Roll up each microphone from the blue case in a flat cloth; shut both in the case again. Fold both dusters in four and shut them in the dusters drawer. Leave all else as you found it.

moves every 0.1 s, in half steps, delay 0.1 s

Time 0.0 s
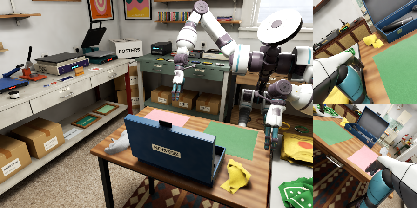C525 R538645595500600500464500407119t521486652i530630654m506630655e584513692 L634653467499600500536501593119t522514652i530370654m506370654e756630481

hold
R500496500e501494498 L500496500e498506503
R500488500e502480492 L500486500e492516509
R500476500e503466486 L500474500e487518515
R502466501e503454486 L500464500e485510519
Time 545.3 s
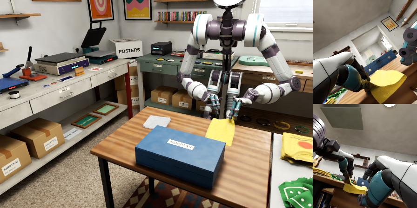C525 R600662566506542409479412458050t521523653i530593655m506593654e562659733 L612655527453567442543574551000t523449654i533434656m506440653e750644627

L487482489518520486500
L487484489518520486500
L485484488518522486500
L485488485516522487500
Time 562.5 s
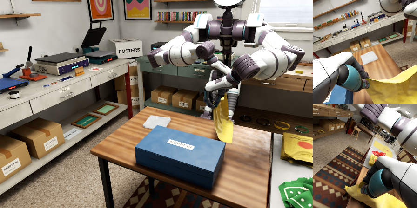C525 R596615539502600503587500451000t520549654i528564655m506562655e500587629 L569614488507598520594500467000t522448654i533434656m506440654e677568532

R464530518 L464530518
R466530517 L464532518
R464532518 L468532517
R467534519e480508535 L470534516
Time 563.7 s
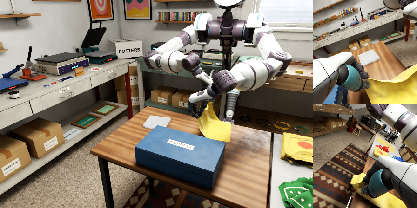C525 R579633548502600503587500451000t520549654i528564655m506562655e491594648 L552632497507598520594500467000t522448654i533434656m506440654e665577536

hold
hold
hold
hold
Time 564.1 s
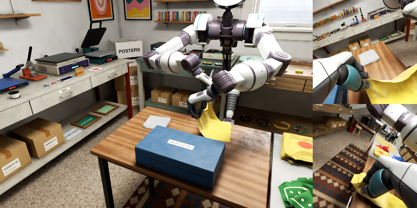C525 R579633548502600503587500451000t520549654i528564655m506562655e490594648 L552633497507598520594500467000t522448654i533434656m506440654e664577536

hold
hold
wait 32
R506500499 L504500498500498500500
R511500499501498502500 L512500496
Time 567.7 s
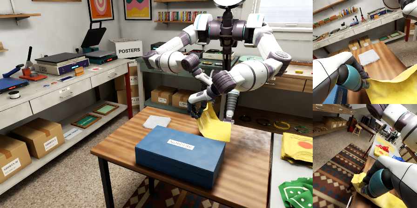C525 R579633548502600503587500451000t520549654i528564655m506562655e491594648 L552633497507598520594500467000t522448654i533434656m506440654e665577536

R521500496502494504500 L524500494501496502500
R530500493504492507500 L534500492503494505500
R540502491505490509500 L545502486502492508500
R541506488504492512500 L551504485502492508500
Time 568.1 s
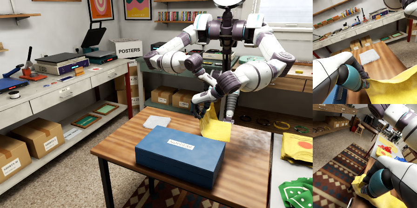C525 R583634548498600505589504455000t520549654i528564655m506562655e493594644 L557632496504598521595503470000t522448654i533434656m506440654e670578535

R543508487506492511500 L553506484502492508500
R542508485506494511500 L548506484503494510500e557512502
R542510485506494511500 L548510484504494512500e555512503
R540516486504494512500 L549512481504496512500
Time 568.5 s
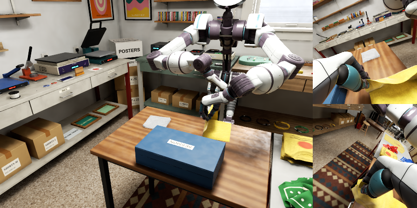C525 R591635545491599508591512460000t520549654i528564655m506562655e498593634 L567634492497598522596509475000t522448654i533434656m506440654e682581535

R537518485504494512500 L549514481504496512500
R538520487504496512500e532492457 L547518482505498513500
R537522488504496512500 L545522486505498513500
R533526490504496512500 L545528486504498512500
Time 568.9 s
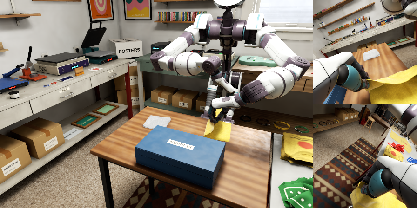C525 R598639542483598511591520463000t520549654i528564655m506562655e505592625 L576637489488596524596518477000t522448654i533434656m506440654e692585537

R530530489505496509500 L538532487504498512500
R528532488505498509500 L537534488504498512500
R527534491503498510500 L533538490504498512500
R523534493503498510500 L530540489502498512500
